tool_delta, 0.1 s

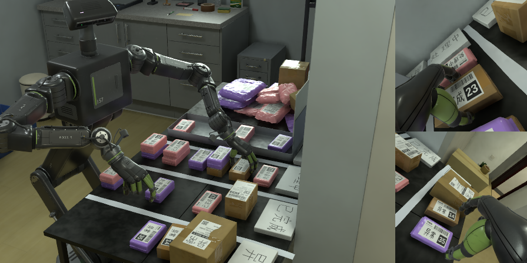R -205 888 1319, 7 100 -3, 90 -7 -44, 85, tips 15 -3 125, 24 97 126, 6 97 126, -10 40 66, -21 39 60. L 170 1048 1736, 7 100 -3, -90 8 44, 64, tips 15 -8 125, 24 -87 126, 6 -87 125, -10 -40 61, -21 -40 55. Base. Camera 1073, -1 45 89, 100 2 0

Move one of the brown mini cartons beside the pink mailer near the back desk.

R500500500t500500500i500501500m500501500r500500500l500500500 L500498479500500500485t502466494i499518499m500519496r500500498l500500498
